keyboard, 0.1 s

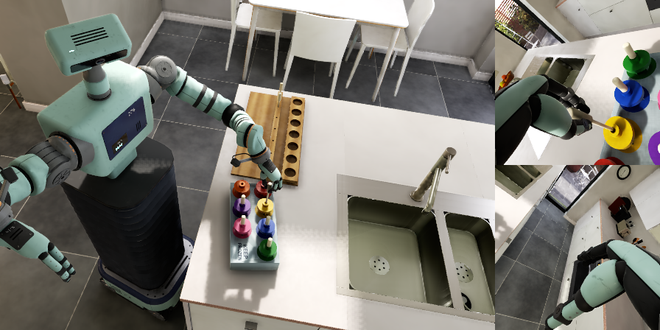R -318 657 288, 0 100 0, 89 0 -46, 81, tips 13 -10 103, 18 89 104, 3 90 105. L 144 969 699, 1 100 0, -84 1 54, 6, tips 12 -29 104, 20 -47 105, 5 -48 105. Base. Camera 1160, 6 77 63, 100 -8 0

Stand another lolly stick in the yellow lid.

L> f3 x6
